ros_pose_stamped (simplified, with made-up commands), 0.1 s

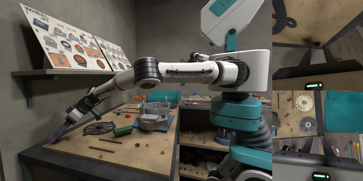R 428 -321 1065, 37 5 -93, 14 -99 1, 40. L 650 641 891, 46 55 -69, -77 64 0, 46. Base. Camera 3 820 1153, 65 -75 -11, -76 -65 -3
right_pose: {position: {x: 0.4284, y: -0.3211, z: 1.0648}, orientation: {x: -0.979, y: -0.067, z: -0.191, w: 0.010}}
right_gripper: {position: 0.0402}
left_pose: {position: {x: 0.6495, y: 0.6413, z: 0.8907}, orientation: {x: -0.391, y: 0.833, z: 0.165, w: 0.355}}
left_gripper: {position: 0.0461}
base: {forward: 0.0000, left: 0.0000, turn_left: 0.000}

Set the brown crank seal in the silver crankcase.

right_pose: {position: {x: 0.4284, y: -0.3212, z: 1.0648}, orientation: {x: -0.979, y: -0.067, z: -0.191, w: 0.010}}
left_pose: {position: {x: 0.6499, y: 0.6409, z: 0.8853}, orientation: {x: -0.391, y: 0.833, z: 0.165, w: 0.355}}
